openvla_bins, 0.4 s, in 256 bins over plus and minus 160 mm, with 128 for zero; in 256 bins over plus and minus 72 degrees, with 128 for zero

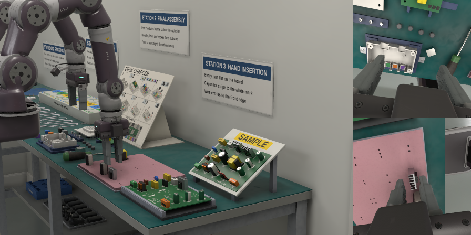R -194 127 1794, 2 98 20, -85 12 -51, 27. L -369 -48 2199, 1 98 20, 51 17 -84, 94. Base. Camera 555, -1 -98 -21

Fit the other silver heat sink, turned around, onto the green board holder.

125 134 132 129 129 128 73 128 128 128 128 128 128 255 128 128 128
